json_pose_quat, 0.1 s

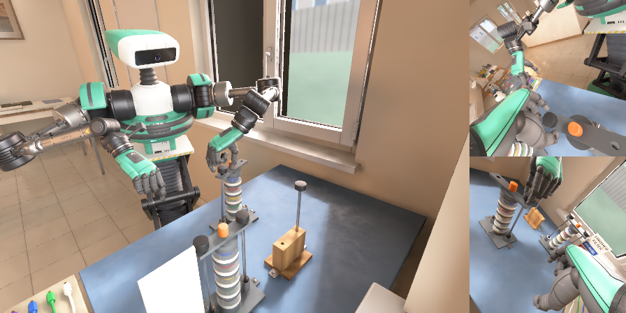R 453 -74 214, 1 0 -100, 76 64 1, 49, tips 15 3 124, 15 90 125, 6 44 75, -10 40 66, -22 39 59. L 467 146 255, -1 -1 -100, 20 98 -1, 27, tips 15 -18 124, 15 -76 125, 6 -43 74, -10 -40 66, -21 -39 59. Base. Camera 1095 -56 583, -85 33 -41, 38 92 -5
{"right": {"position": [0.453, -0.074, 0.214], "rotation": [0.007, 0.422, 0.907, 0.001], "gripper": 0.049, "thumb": [0.015, 0.003, 0.124], "index": [0.015, 0.090, 0.125], "middle": [0.006, 0.044, 0.075], "ring": [-0.010, 0.040, 0.066], "little": [-0.022, 0.039, 0.059]}, "left": {"position": [0.467, 0.146, 0.255], "rotation": [0.005, -0.101, -0.995, 0.004], "gripper": 0.027, "thumb": [0.015, -0.018, 0.124], "index": [0.015, -0.076, 0.125], "middle": [0.006, -0.043, 0.074], "ring": [-0.010, -0.040, 0.066], "little": [-0.021, -0.039, 0.059]}, "base": [0.000, 0.000, 0.000]}

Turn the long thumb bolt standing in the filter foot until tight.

{"right": {"ring": [-0.010, 0.040, 0.065], "little": [-0.021, 0.039, 0.059]}, "left": {"position": [0.468, 0.145, 0.254], "rotation": [0.005, -0.099, -0.995, 0.004], "gripper": 0.022, "thumb": [0.015, -0.023, 0.124], "index": [0.015, -0.071, 0.125], "middle": [0.006, -0.044, 0.074]}}
